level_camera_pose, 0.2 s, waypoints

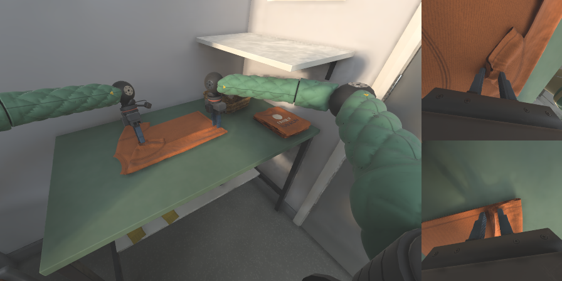R 30 486 748, 7 99 -9, 58 -12 -80, 26. L -308 480 612, 23 92 -32, 54 -40 -74, 30. Base. Head -21 38. Camera 511, 0 62 78, 100 0 0
R507622437507599491558488420026 L423620403523592468554460426030 B500500500 E500500

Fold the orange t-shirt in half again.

R504622442507599491558489420026 L419621408512598483558480421031
